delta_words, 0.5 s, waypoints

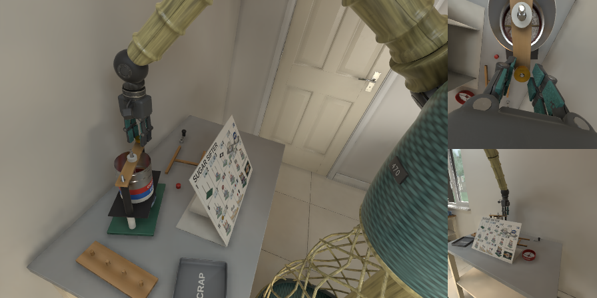R -221 454 602, 0 100 -1, -96 0 27, 35. Base. Camera 720, 8 61 79, 99 -14 0

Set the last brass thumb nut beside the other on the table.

R up 1 cw 19 close 13 B500500500
